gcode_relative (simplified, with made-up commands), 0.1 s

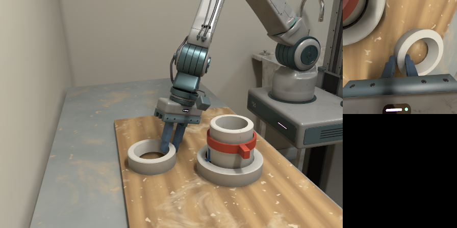R 570 255 38, 31 10 -95, 89 31 32, 22. Base. Camera 703 919 416, -19 -90 -39, -97 22 -3

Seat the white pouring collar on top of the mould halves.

G91 G1 X-1.7 Y0.4 Z14.6 A0.0 B0.0 C0.0 S0.0
